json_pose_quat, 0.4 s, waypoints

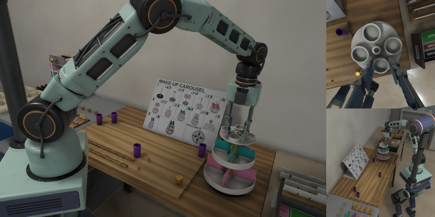R 602 41 248, 1 0 -100, 70 -71 0, 41. Base. Camera 159 -562 639, 25 88 -40, 97 -26 5
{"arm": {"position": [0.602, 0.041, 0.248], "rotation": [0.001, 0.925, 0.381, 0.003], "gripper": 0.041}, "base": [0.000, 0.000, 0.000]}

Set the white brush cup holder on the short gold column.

{"arm": {"position": [0.602, 0.042, 0.237], "rotation": [0.001, 0.925, 0.380, 0.003], "gripper": 0.032}}
